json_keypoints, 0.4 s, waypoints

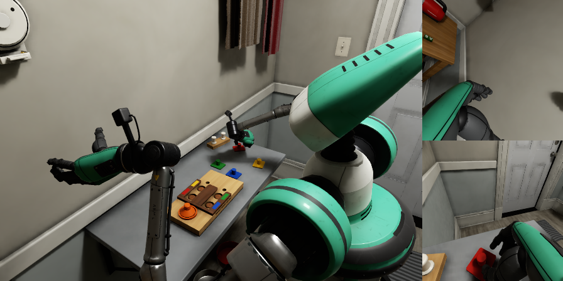R 612 -432 53, 49 -28 -83, -50 -87 0, 19, tips 15 23 124, 15 70 125, 6 43 74, -10 40 66, -21 39 59. L 493 396 456, 99 -14 -4, -12 -93 35, 96, tips 15 12 123, 21 -106 124, 4 -106 125, -13 -107 122, -28 -104 102. Base. Camera -78 595 771, 57 -65 -50, -76 -65 -1
{"right": {"points": [554.0, -398.4, 152.4, 621.9, -414.8, 53.0, 602.8, -448.3, 52.9], "thumb": [14.7, 23.2, 123.8], "index": [15.3, 70.2, 125.3], "middle": [6.5, 43.3, 74.2], "ring": [-9.7, 40.0, 65.9], "little": [-21.1, 39.5, 59.3]}, "left": {"points": [374.5, 412.9, 460.3, 486.2, 342.0, 475.9, 500.1, 449.8, 435.6], "thumb": [15.0, 12.0, 123.1], "index": [21.1, -105.6, 124.2], "middle": [4.0, -106.2, 125.3], "ring": [-12.6, -106.9, 121.5], "little": [-28.1, -104.4, 102.2]}, "base": [0.0, 0.0, 0.000]}

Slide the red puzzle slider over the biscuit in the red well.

{"right": {"points": [570.9, -406.3, 123.0, 639.0, -422.3, 23.5, 619.7, -456.1, 23.4], "thumb": [14.7, 22.6, 124.3], "index": [15.2, 70.3, 125.1], "middle": [6.4, 43.5, 74.4], "little": [-20.8, 39.5, 59.4]}, "left": {"points": [374.0, 413.4, 460.3, 485.7, 342.4, 476.0, 499.7, 450.3, 435.8]}, "base": [0.0, 0.1, 0.000]}
